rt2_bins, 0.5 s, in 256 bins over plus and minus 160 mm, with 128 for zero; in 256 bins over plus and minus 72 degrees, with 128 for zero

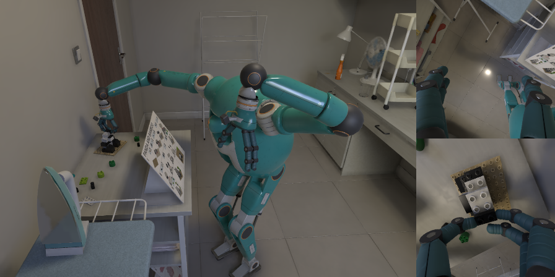R 508 -576 844, 0 0 -100, 47 -88 0, 19, tips 0 -20 130, 12 22 132, -12 9 127. L 359 379 1152, 22 0 -97, 0 -100 0, 126, tips 0 75 145, 12 -74 147, -12 -74 147. Base. Camera 817 946 1618, -47 -73 -49, -84 54 -1

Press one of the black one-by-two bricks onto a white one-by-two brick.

0 128 128 117 128 128 128 247 128 128 128 128 128 128 128 128 128 128 128 128 128 128 128 0 128 128 128 128 128 128 128 128 128 128 128 128
